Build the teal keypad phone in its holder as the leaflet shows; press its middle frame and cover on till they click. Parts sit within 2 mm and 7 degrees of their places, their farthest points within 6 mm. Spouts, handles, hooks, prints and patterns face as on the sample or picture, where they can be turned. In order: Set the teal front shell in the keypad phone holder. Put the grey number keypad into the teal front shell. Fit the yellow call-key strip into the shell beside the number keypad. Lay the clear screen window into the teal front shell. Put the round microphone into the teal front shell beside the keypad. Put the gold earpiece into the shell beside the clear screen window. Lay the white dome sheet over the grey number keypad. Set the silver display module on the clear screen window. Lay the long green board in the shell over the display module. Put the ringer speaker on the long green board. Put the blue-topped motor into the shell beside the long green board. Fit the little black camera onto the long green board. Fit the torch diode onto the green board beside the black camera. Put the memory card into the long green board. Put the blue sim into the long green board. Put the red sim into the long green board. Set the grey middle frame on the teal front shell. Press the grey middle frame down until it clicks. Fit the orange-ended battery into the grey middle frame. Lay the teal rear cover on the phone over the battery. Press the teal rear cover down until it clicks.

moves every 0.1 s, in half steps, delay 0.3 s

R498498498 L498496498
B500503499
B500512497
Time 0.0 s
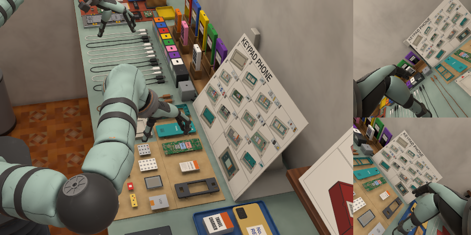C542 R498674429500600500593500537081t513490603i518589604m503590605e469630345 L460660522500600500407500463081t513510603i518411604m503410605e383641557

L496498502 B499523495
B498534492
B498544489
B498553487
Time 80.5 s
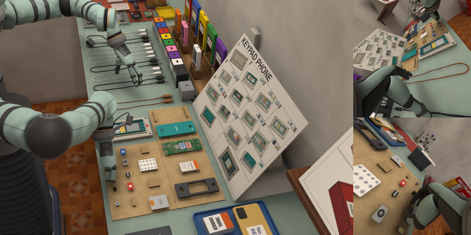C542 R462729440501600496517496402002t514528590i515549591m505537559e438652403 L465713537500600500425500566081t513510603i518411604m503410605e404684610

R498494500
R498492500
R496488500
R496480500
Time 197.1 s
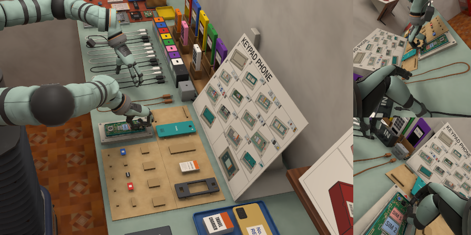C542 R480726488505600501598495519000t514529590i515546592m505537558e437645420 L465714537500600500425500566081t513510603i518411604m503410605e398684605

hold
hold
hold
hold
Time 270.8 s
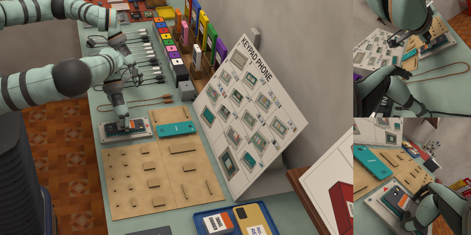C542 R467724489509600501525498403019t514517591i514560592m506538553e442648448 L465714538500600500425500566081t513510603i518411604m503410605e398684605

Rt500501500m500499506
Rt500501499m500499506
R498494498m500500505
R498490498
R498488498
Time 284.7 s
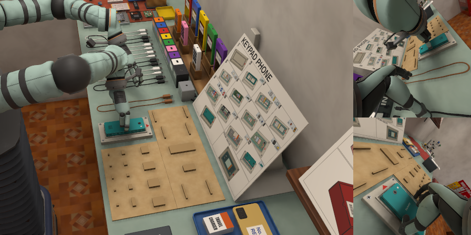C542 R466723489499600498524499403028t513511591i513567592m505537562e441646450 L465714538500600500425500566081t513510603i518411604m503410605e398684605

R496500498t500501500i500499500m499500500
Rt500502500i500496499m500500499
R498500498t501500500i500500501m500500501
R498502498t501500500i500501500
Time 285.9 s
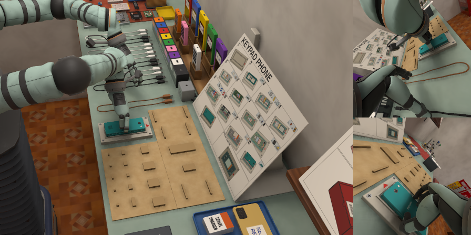C542 R466725489500600499524499403023t514515590i514564590m505537563e442648450 L465714538500600500425500566081t513510603i518411604m503410605e398684605

R498526498t500501501i500498501m500500499
Rt500503500i500495500m500500498
Rt500506500i501493500m500500497
Rm500500497
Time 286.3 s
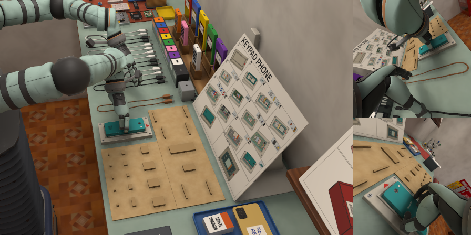C542 R466725489501600499524499403023t514516589i513565590m505537563e442648450 L464714538500600500425500566081t513510603i518411604m503410605e398684605

R499524494i500495501m500500497
R499522492t500503501
R499508492t500499503i499501504m500499500
R499494492t500492507i499509507m500500503
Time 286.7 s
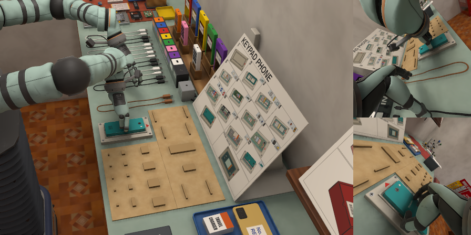C542 R466725490500600500524500403018t514518588i514561589m505537559e442649450 L464714538500600500425500566081t513510603i518411604m503410605e398684605

R499478494t499486509i499513508m500500504
R497468492t500485506i499517507
R492466479500488500500t499489503i499511503
R489468461500476500500t500495501i500504501
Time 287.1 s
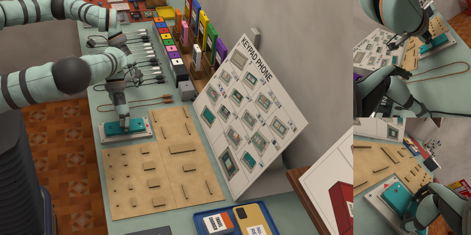C542 R466724489500600499524499403026t513512594i513566595m505536561e441647450 L465714538500600500425500566081t513510603i518411604m503410605e398684605

R486464435500474500500t500499500e488474427
R485454415502472500500
R484450407502472500500t500501500
R482452411500472500500
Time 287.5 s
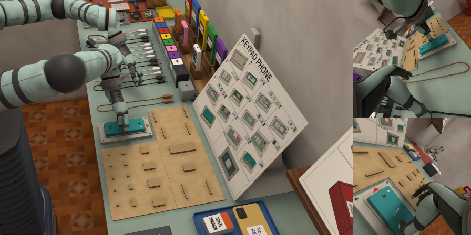C542 R465716481500600499538499407041t513502597i513576598m505537562e439640438 L465714538500600500425500566081t513510603i518411604m503410605e398684605

R486462431498472502500
R490474453498476502500
R494486476498486500500
hold
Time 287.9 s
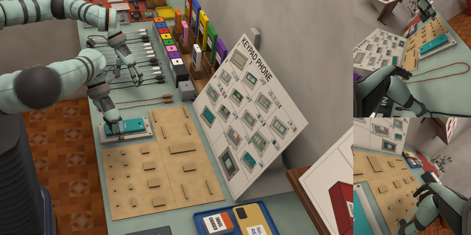C542 R461707462500600501557500418040t513503597i513576598m505537562e429633416 L465713537500600500425500566081t513510603i518411604m503410605e397684605

hold
R500498502500500500500
hold
hold
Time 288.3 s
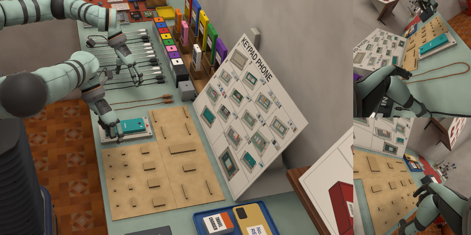C542 R461705459500600500562500422040t513503597i513576598m505537562e427632412 L465714537500600500425500566081t513510603i518411604m503410605e398684605

hold
hold
hold
hold
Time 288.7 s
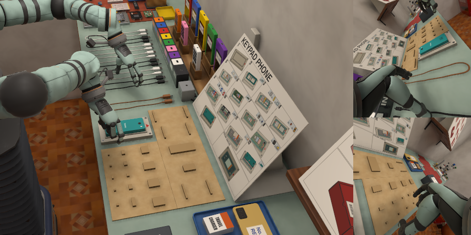C542 R461705459500600500562500422040t513503597i513576598m505537562e427632412 L465714537500600500425500566081t513510603i518411604m503410605e398684605

hold
hold
hold
hold
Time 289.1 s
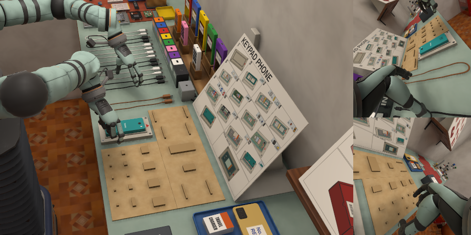C542 R461705459500600500562500422040t513503597i513576598m505537562e427632412 L465714537500600500425500566081t513510603i518411604m503410605e398684605

done
